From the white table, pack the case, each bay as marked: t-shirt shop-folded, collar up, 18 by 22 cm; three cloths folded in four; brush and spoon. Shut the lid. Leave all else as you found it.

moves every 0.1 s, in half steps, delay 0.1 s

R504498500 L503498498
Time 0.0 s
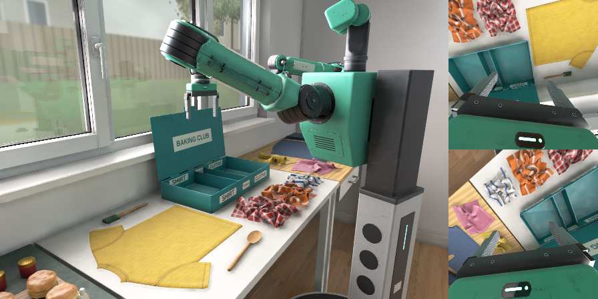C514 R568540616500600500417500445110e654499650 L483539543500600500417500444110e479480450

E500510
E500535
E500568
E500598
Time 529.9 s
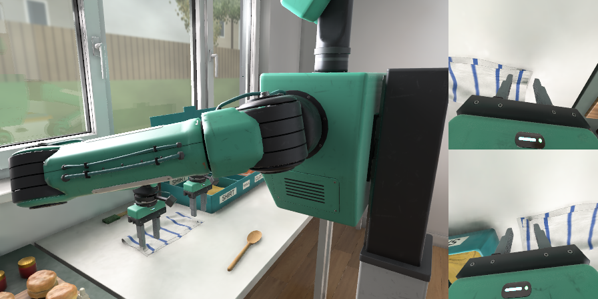C514 R479623509500600500441500419046e553542562 L444623460500600500441500419046e425540373

R500474497 L499472498
R502486499 L499486498
hold
hold
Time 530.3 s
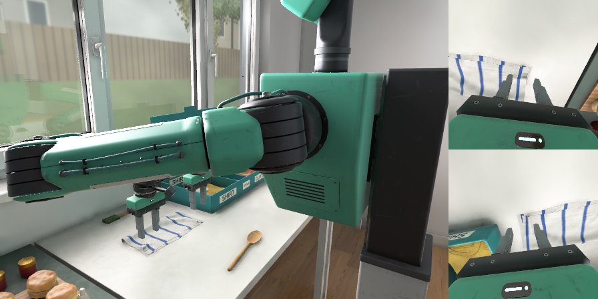C514 R479618508500600500441500419046e552540562 L444618460500600500441500419046e424539372

hold
hold
L503498500
L503500500
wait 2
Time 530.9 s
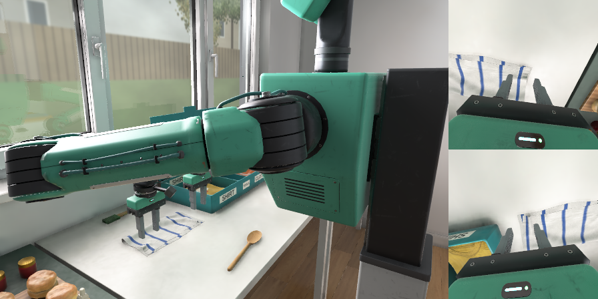C514 R479618508500600500441500419046e552540562 L444618460500600500441500419046e424539372

hold
R500498493 L495496506
R496498488 L486496512
R497498485 L482496516
R496500483500500500503 L480496517500500500503
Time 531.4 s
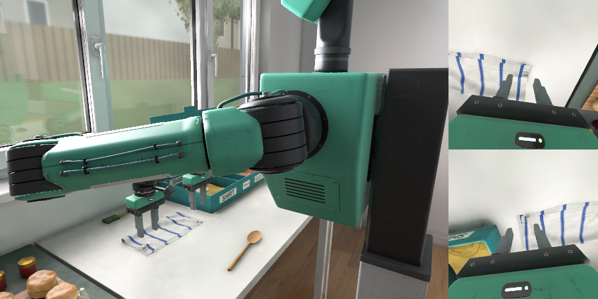C514 R479618507500600500441500419046e551540561 L442618462500600500441500419046e424539374

R495500479 L476496522
R494498477 L474496526
R494500475 L472498530e501494529
R492500471500500500503 L472498532
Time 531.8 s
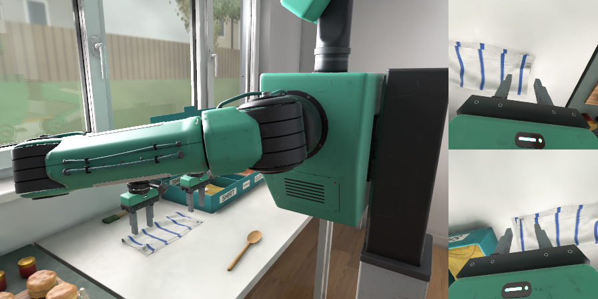C514 R477618503500600500441500419049e547541559 L436618467501600500441500419049e424538379

R489502471 L469496536501498502500
R488502469503498500500 L471496538501498502504
R486502466 L471498542
R483504466500500500500e467502477 L475500545
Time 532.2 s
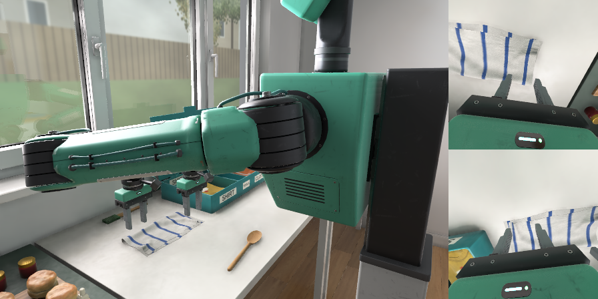C514 R475619496500600501442501419052e542543555 L429618475500600500442500419049e425539386

R481506467 L480500551
R481508467 L486502559
R484512467 L492504562
R485514472500500500503 L499506557
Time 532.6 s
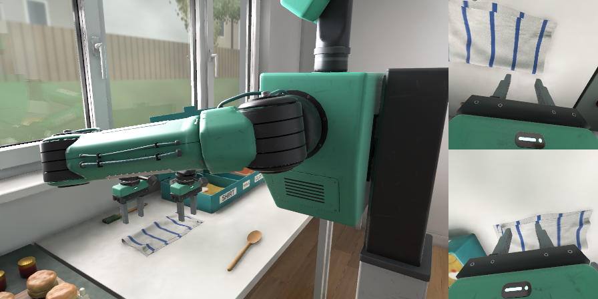C514 R470621489500600501441501419052e535544550 L425618487500600500442500419053e428541398

R487514475 L504506551
R489512478 L508506546e520504552
R492512481 L509506540
R494514485 L510504535
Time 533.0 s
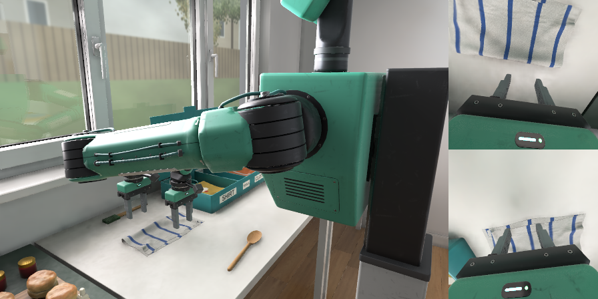C514 R467624484501600500441501419055e531547546 L425620498500600500442500419053e432542409

R496514488 L512506528
R496514491 L512506524
R497512492 L511506519
R497510492 L512504516
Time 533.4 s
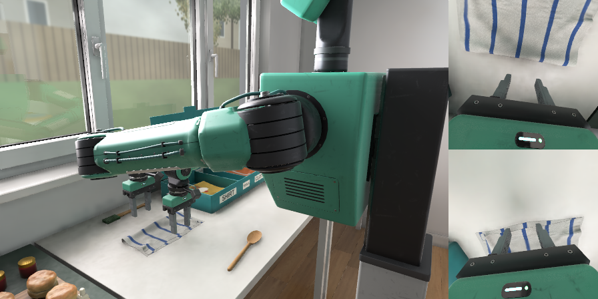C514 R466628481501600500441501419055e530549544 L428622504500600500442500419053e435544415

L507500510
R502500499
L502498499
hold
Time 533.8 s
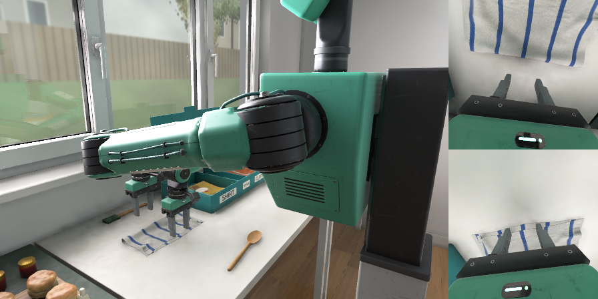C514 R465629481501600500441501419055e529550544 L428622506500600500442500419053e436544416

hold
R502502499
R500506497500500503500
R502510496
R503514498
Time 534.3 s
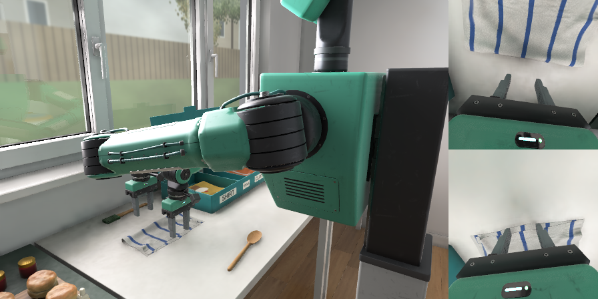C514 R465631480499600500441500419055e530551544 L428622506500600500442500419053e436544416

R503512498
R503508498
R502504499
hold
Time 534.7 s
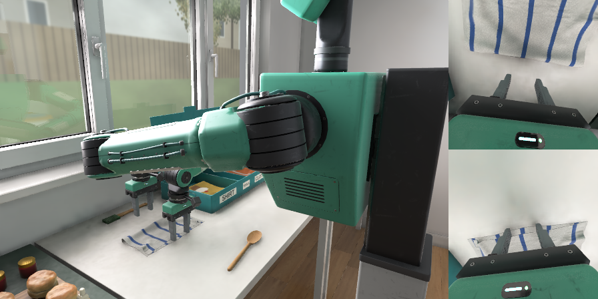C514 R465633480499600500441500419055e530552543 L428622506500600500442500419053e436544416

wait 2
R502500499
R502502499
R502506499
R502506499
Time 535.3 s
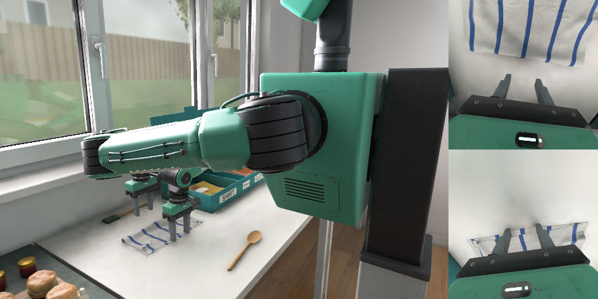C514 R465634480499600500441500419055e530553543 L428622506500600500442500419053e436544416

R502506499
R502508499500500500497
R502506499
hold
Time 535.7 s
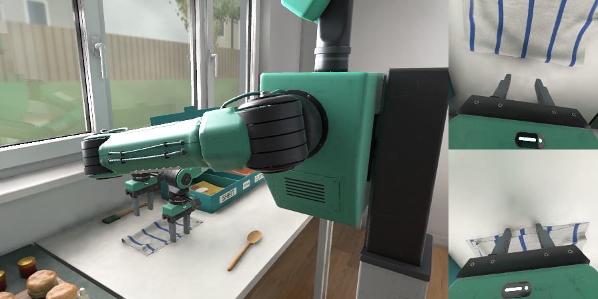C514 R465634480499600500441500419052e530553543 L429622506500600500442500419053e436544416

hold
hold
hold
R503506500500500500503
L502498499
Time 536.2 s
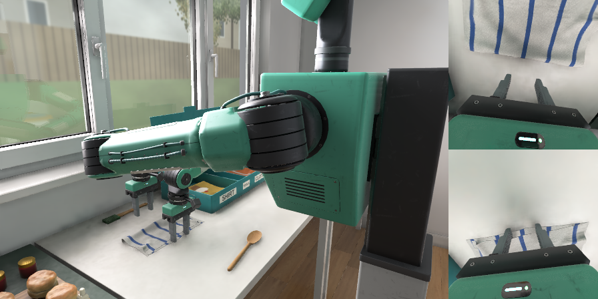C514 R465634480499600500441500419055e530553543 L429622506500600500442500419053e436544416

R503506500500500500497
hold
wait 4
R502506499499500498496
hold
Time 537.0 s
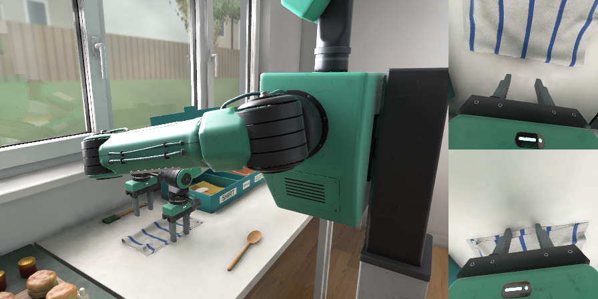C514 R465634480499600500441500419052e530553543 L429622506500600500442500419053e436544416

hold
hold
R503504500500500500494
hold
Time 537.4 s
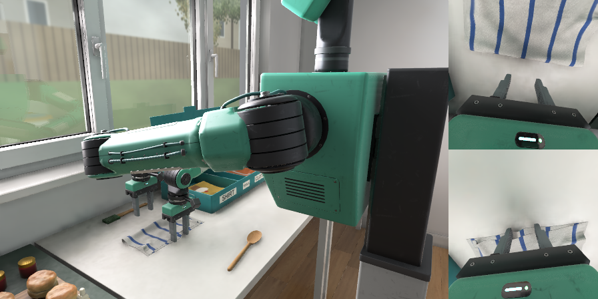C514 R465634480499600500441500419043e530553543 L429622506500600500442500419053e436544416

R504506499
hold
R504506499500500500495
hold
hold
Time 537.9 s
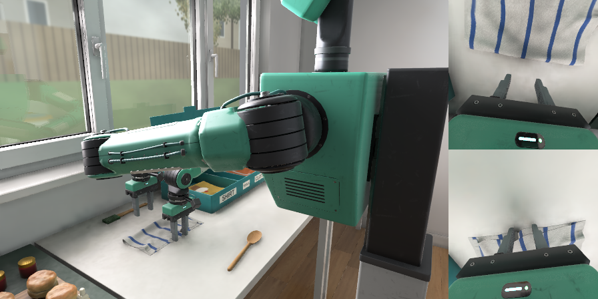C514 R465634480499600500441499419038e530553543 L429622506500600500442500419053e436544416

hold
R502506499500500500495
hold
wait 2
R503506500499500498494
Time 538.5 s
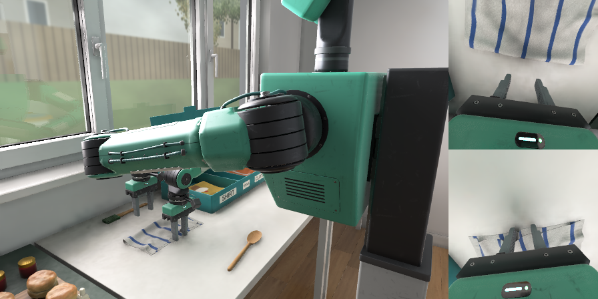C514 R465634480499600500442499419033e530553543 L429622506500600500442500419053e436544416

hold
hold
hold
R504506499500500500495
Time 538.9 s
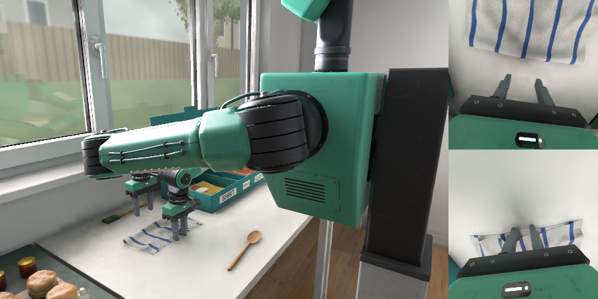C514 R465634480499600500442499419028e530553543 L429622506500600500442500419053e436544416

hold
hold
hold
R503506498500500500495
hold
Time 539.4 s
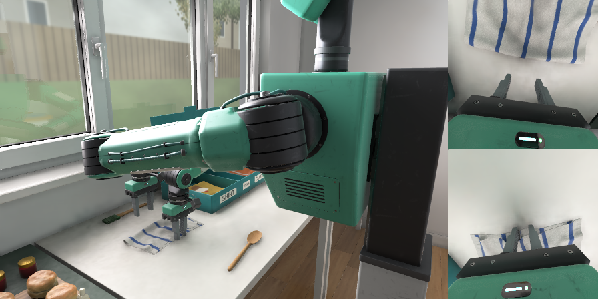C514 R465634480499600500442499419019e530553543 L429622506500600500442500419053e436544416

hold
hold
R502506499499500498494
hold
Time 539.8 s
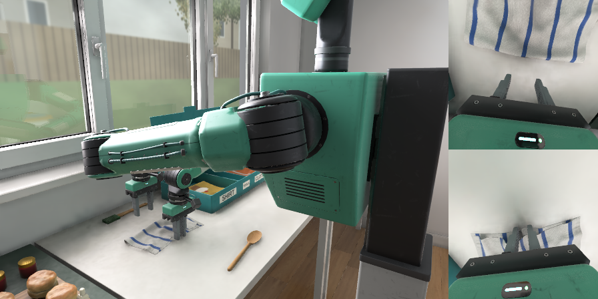C514 R465634480499600500442499419013e530553543 L429622506500600500442500419053e436544416

hold
hold
R503506500500500500496
hold
hold
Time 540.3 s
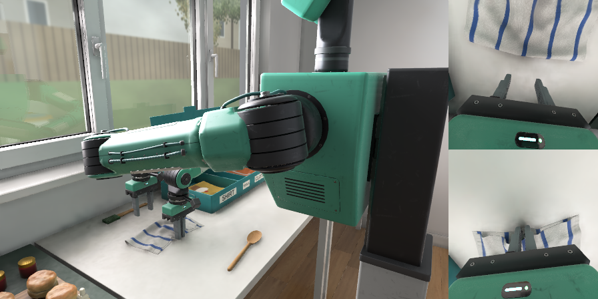C514 R465634480499600500442499419009e530553543 L429622506500600500442500419053e436544416

hold
R504504499500500500497
R504506499
R502506499500500500504
hold
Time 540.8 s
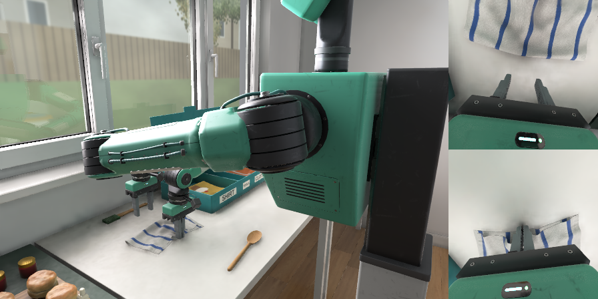C514 R465634480499600500442499419004e530553543 L429622506500600500442500419053e436544416

R502506499500500500495
hold
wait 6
R503504500501500502500
R504504499505500504500
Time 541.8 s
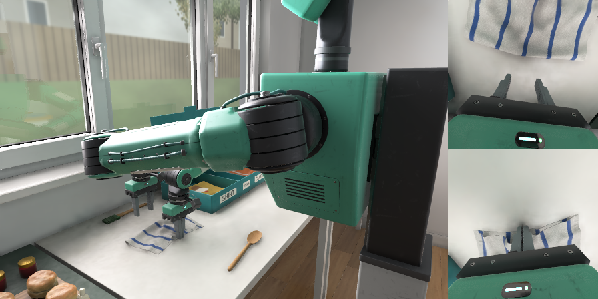C514 R465634480499600500441499419002e530553543 L429622506500600500442500419053e436544416

R503504500506500505500 L503498498
R503502500505500507500
R504502499506500508500 L503500498498500501500
R503500500507500510500 L505500497
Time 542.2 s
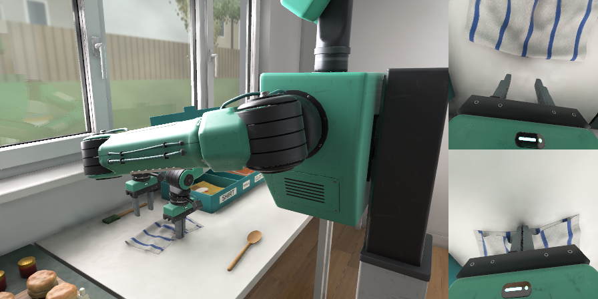C514 R465634480494600503441499419002e530553543 L429622506500600500442500419053e436544416

R502500499510500510500 L508500497
R502498499510500510500 L508500494
R503498498511500512500 L510502493
R503498498512500516500 L513504491500502500500
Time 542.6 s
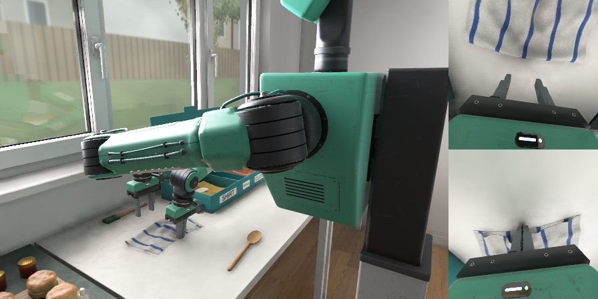C514 R465634480487599510441500419002e530552543 L430623505500600500442500419053e436544415

R502498499513500518500 L519504489
R503498500512500516500 L523506484
R502496499512500516500e495496496 L526508481
R502496499513498518500 L526508481
